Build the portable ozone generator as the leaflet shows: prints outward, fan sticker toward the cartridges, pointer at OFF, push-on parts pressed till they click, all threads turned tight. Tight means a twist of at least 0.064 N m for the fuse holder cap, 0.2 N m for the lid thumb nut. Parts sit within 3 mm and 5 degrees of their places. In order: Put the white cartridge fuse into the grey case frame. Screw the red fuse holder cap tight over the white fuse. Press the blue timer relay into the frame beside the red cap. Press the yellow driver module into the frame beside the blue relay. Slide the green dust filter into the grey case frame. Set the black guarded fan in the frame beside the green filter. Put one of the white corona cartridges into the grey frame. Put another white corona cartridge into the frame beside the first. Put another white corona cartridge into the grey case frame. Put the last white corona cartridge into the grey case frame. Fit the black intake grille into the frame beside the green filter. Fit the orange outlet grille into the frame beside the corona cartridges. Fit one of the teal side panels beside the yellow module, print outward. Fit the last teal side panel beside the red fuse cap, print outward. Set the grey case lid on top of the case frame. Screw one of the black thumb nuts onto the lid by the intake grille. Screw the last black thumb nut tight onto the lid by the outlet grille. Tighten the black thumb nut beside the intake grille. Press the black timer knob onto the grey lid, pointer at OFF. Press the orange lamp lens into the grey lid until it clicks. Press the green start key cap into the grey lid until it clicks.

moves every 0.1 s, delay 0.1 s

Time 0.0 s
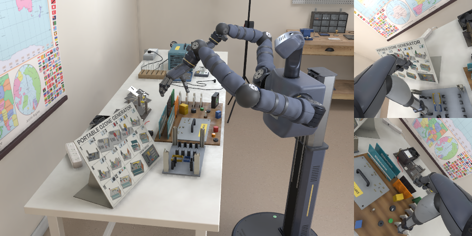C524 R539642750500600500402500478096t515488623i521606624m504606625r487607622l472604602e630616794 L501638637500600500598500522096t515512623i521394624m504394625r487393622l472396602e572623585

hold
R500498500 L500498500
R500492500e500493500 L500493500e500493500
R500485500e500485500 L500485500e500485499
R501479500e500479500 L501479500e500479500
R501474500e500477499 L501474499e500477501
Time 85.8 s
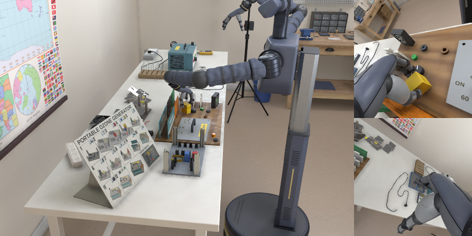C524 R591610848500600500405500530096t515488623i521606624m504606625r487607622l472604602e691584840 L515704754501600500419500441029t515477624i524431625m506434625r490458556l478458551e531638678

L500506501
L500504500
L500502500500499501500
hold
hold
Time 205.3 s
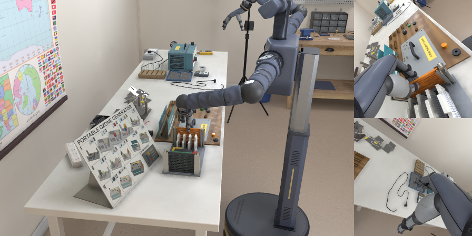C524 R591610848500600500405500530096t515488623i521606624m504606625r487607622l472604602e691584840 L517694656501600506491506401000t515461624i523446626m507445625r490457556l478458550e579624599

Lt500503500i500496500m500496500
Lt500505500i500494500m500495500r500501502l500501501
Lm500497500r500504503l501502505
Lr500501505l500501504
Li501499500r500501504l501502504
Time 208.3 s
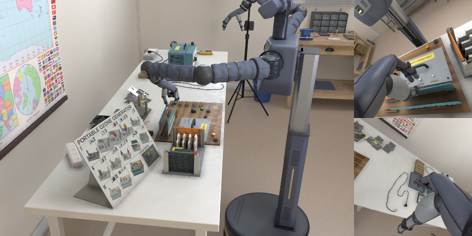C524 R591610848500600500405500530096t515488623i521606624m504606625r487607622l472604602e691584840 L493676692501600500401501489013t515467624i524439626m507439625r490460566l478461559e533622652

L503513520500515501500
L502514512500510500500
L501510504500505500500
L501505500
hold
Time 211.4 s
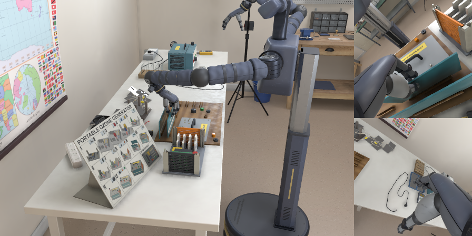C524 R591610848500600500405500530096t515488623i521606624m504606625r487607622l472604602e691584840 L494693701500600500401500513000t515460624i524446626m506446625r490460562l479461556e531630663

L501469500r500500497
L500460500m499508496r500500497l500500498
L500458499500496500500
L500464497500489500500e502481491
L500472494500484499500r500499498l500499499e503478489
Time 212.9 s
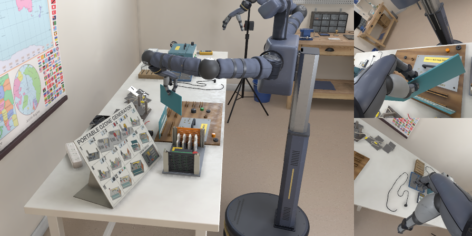C524 R591610848500600500405500530096t515488623i521606624m504606625r487607622l472604602e691584840 L494658687501600501419502442000t514460624i525447625m506446625r490457556l478458551e538613639

L500493483500481500500
L500494484501481500500
L500494484501481500500
L500494484500481500500
L500495484500481500500
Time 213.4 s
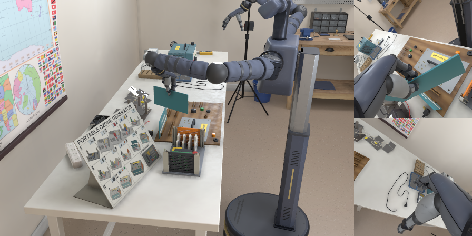C524 R591610848500600500405500530096t515488623i521606624m504606625r487607622l472604602e691584840 L494655678502600502444503417000t514460624i525447625m506446625r490457556l478458551e545613626

L501496484501481500500
L501496484501481500500
L500497483500481500500
L500497483500481500500
L500497484501481500500
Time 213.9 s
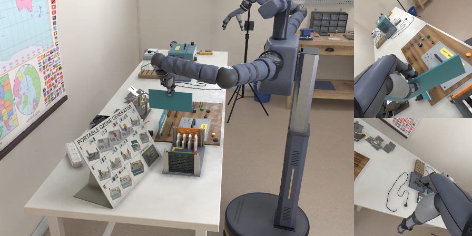C524 R591610848500600500405500530096t515488623i521606624m504606625r487607622l472604602e691584840 L494653669501600503477503403000t514460624i525447625m506446625r490457556l478458551e555614615

L500497484501481500500
L501498484500481500500
L501498484500481500500
L500499484501481500500
L500499484501481500500
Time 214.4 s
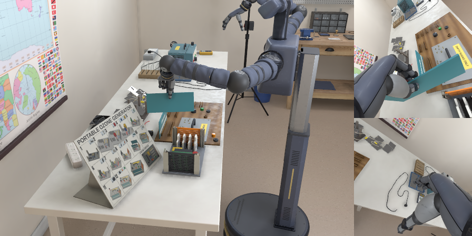C524 R591610848500600500405500530096t515488623i521606624m504606625r487607622l472604602e691584840 L494652660500600504513504401000t514460624i525447625m506446625r490457556l478458551e565616607

L500499483500481501500
L500499483500481501500
L501500484500481500500
L501500484500481500500
L500501483500481500500
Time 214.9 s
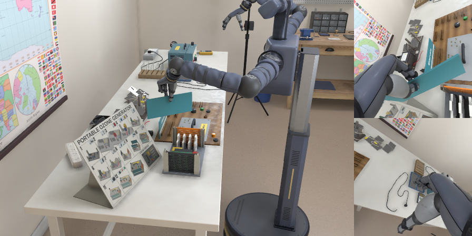C524 R591610848500600500405500530096t515488623i521606624m504606625r487607622l472604602e691584840 L494652652498600504547505412000t514460624i525447625m506446625r490457556l478458551e576619600

L500501482500481501500
L500502483501481501500
L501503483501481500500
L501504482500481500500
L500504482500481501500
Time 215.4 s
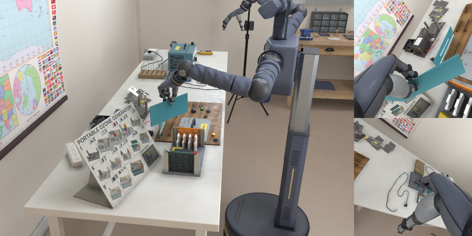C524 R591610848500600500405500530096t515488623i521606624m504606625r487607622l472604602e691584840 L494654642496600504575506434000t514460624i525447625m506446625r490457556l478458551e585621596

L500505482500481501500
L501507482500481500500e512506497
L501509483500481500500e512506498
L500511483500481501500e511505499
L500513485500482501500
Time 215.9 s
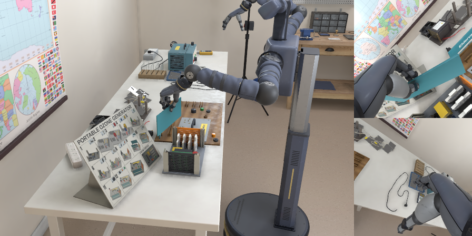C524 R591610848500600500405500530096t515488623i521606624m504606625r487607622l472604602e691585840 L494658632494600503593507464000t514460624i525447625m506446625r490457556l478458551e592624594

L500517488500482500500
L500518493500486500500i497510496m499509495
L500516497500491500500
L501511499
L501504500
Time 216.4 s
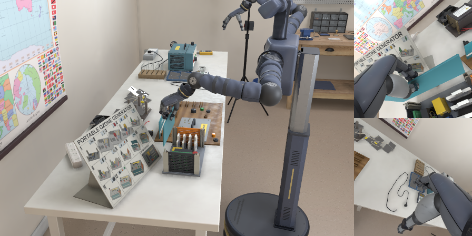C524 R591610848500600500405500530096t515488623i521606624m504606625r487607622l472604602e691584840 L494666628493600501599507489000t514460624i524447625m506446625r490457556l478458551e596625593

hold
hold
L500503501499499500500
L500506502498498499500
L500507503499498499500
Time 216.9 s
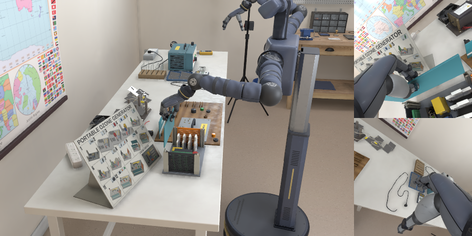C524 R591610848500600500405500530096t515488623i521606624m504606625r487607622l472604602e691584840 L494668628493600500599507490000t514460624i524447625m506446625r490457556l478458551e596625593

L500506502499498499500
L501504501
L501501501
hold
hold
L500501500
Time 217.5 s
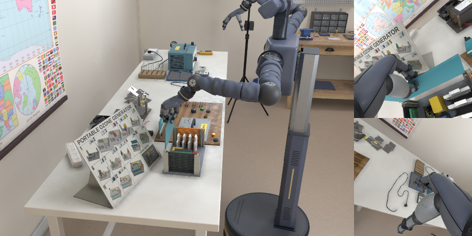C524 R591610848500600500405500530096t515488623i521606624m504606625r487607622l472604602e691584840 L495670629495600499600505492000t514460624i524447625m506446625r490457556l478458551e595624594

L499504500501501499500
L500506500
L500505500
L501505500
L500505500
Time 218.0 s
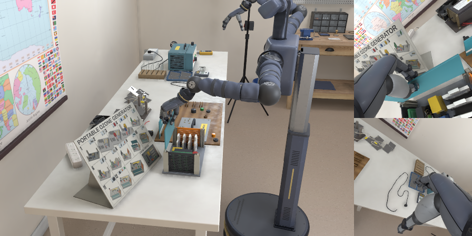C524 R591610848500600500405500530096t515488623i521606624m504606625r487607622l472604602e691584840 L495672629495600500599504491000t514460624i524447625m506446625r490457556l478458551e595624594

L500503500
hold
hold
L501508500
L501517500
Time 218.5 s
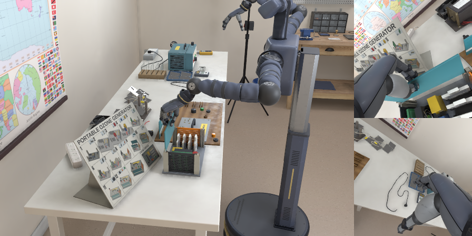C524 R591610848500600500405500530096t515488623i521606624m504606625r487607622l472604602e691584840 L494674629495600500599504491000t514460624i524447625m506446625r490457556l478458551e595624594

L500524500
L500527500
L500528500
L500527500
L500524500
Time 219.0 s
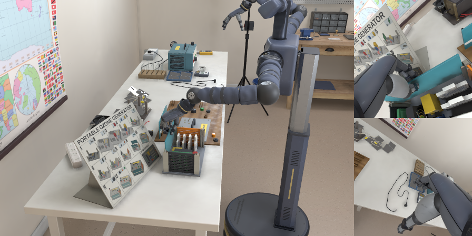C524 R591610848500600500405500530096t515488623i521606624m504606625r487607622l472604602e691584840 L495687629496600500599504491000t514460624i524447625m506446625r490457556l478458551e593624594

L501519501
L501513500
L500509500
hold
hold
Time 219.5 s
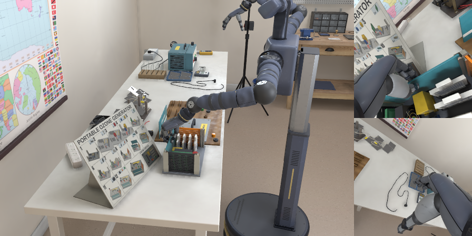C524 R591610848500600500405500530096t515488623i521606624m504606625r487607622l472604602e691584840 L495696629496600500599504491000t514460624i524447625m506446625r490457556l478458551e590623595

hold
L500500500t501491497i498505498m500504498
Lt500501500i500501500m500501500
Lt500502500i500498500m500498500
Lt500502500i500497500m500497500
Lt500503500i500496500m500496500
Lt501504500i500494500m500495500r500501502l500501501
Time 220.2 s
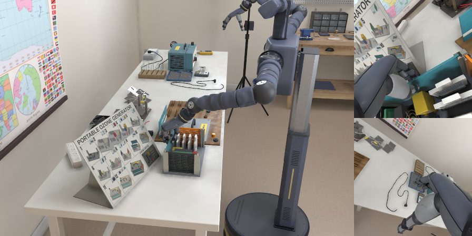C524 R591610848500600500405500530096t515488623i521606624m504606625r487607622l472604602e691584840 L495696629495600500599505491004t514463624i524445626m506444625r490457556l478458551e590623595

Lr500503503l500501504
Lr500501505l500501503
Lr500501503l501501506
Lr500499505
L500495500i499500500r500501505
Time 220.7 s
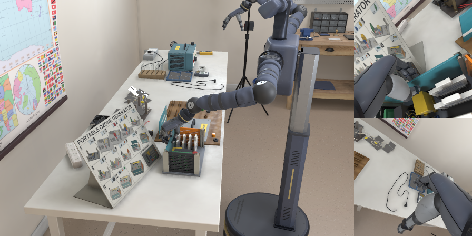C524 R591610848500600500405500530096t515488623i521606624m504606625r487607622l472604602e691584840 L495696629495600500599505491012t515467624i524440626m506439625r490459561l478460556e590623595

L500487500r500501505l500500502
L500477505
L499469512
L496470526
L493478540500501499500
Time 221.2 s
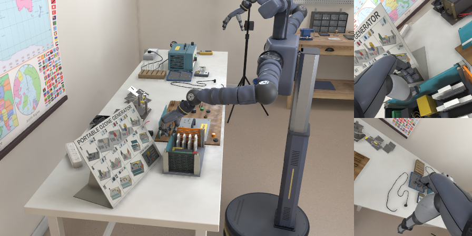C524 R591610848500600500405500530096t515488623i521606624m504606625r487607622l472604602e691584840 L494686632495600500599505491012t515467624i523440626m506439625r490460566l478460559e592623594

L492487549
L492492553500501499500
L492495553
Re499500500 L492496552500501499500e461492520
L493496552500501498500
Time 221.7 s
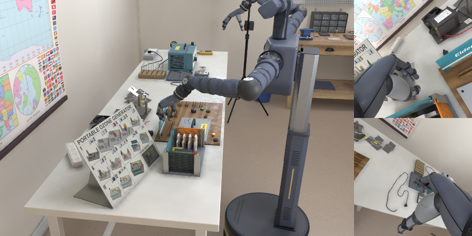C524 R591610848500600500405500530096t515488623i521606624m504606625r487607622l472604602e691584840 L490680659497600500599503489012t515467624i523440626m506439625r490460566l478460559e576622600

L492496552
L493500553500501499500
L492500553
L492501551500501499500
L493503548e469496534
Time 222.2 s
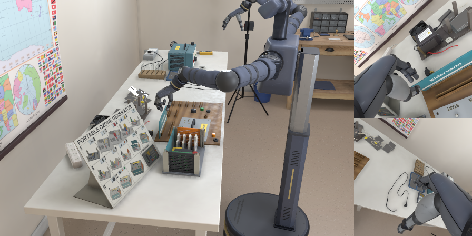C524 R591610848500600500405500530096t515488623i521606624m504606625r487607622l472604602e691584840 L486679687499600500599501488012t515467624i523440626m506439625r490460566l478460559e555618614

L495506539e476497529
L497508525e485499520
L499508512
hold
hold
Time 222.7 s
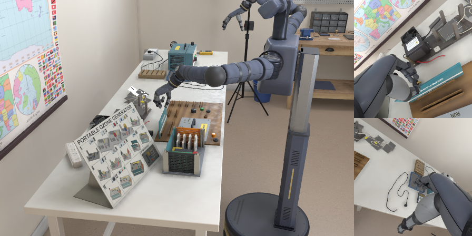C524 R591610848500600500405500530096t515488623i521606624m504606625r487607622l472604602e691585840 L483683702500600499599500487012t515467624i523440626m506439625r490460566l478460559e544617628

hold
hold
L499506500
L498513500
L499518500
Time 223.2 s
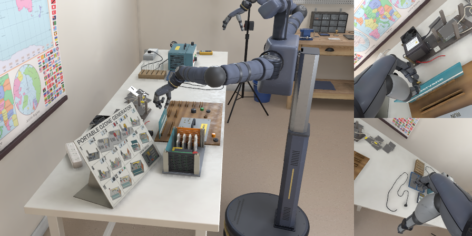C524 R591610848500600500405500530096t515488623i521606624m504606625r487607622l472604602e691584840 L483684702500600500599500487012t515467624i523440626m506439625r490460566l478460559e544618628

L499520499
L499521499
L500520500
L501516500
L500510500
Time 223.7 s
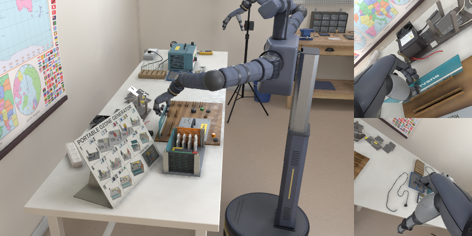C524 R591610848500600500405500530096t515488623i521606624m504606625r487607622l472604602e691584840 L483695702500600500599500487012t515467624i523440626m506439625r490460566l478460559e543622629

L500505500
hold
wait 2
L500500500t500495500i500505500m500504500
hold
Lt500495500i500506500m500504500
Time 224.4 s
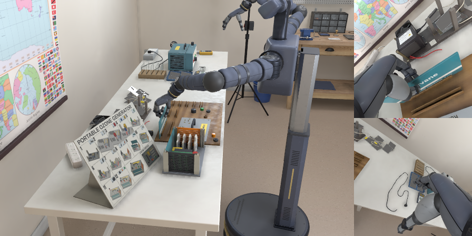C524 R591610848500600500405500530096t515488623i521606624m504606625r487607622l472604602e691584840 L483697702500600500599500487009t515465624i523442626m506441625r490460566l478460559e543624629

Lt500495500i500506500m500504500
Lt500496500i500506500m500504500
Lt500501500i500501499m500504500
Lt500498499i500502499
Lt501490497i499506498m500502499r500500499
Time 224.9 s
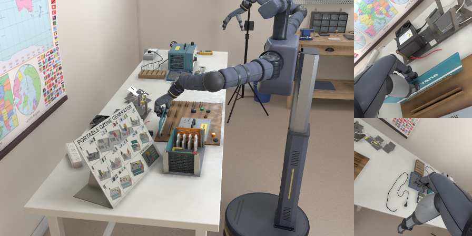C524 R591610848500600500405500530096t515488623i521606624m504606625r487607622l472604602e691584840 L483697702500600500599500487002t515463625i524447626m506446625r490460566l478460559e543624629

Lt501482494i498509497m500504497r500500497l501500498
Lt502479492i497511496m500506496
L500496500r500500497l501500497
L500489500t502481493r500500497
L500481500r500500497l500500498e501490497
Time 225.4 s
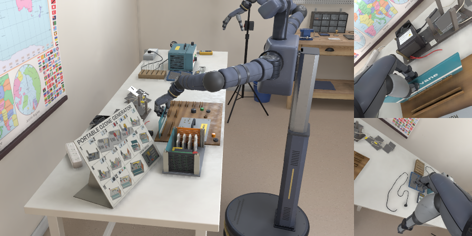C524 R591610848500600500405500530096t515488623i521606624m504606625r487607622l472604602e691584840 L483696702500600500599500487000t515460624i524447626m507446625r490460563l479460557e543624629

L501477499r500500497l500500498e503487496
L504471494
L509465485m499508496r500499497l500499498
L514462476
L519465468501500501500
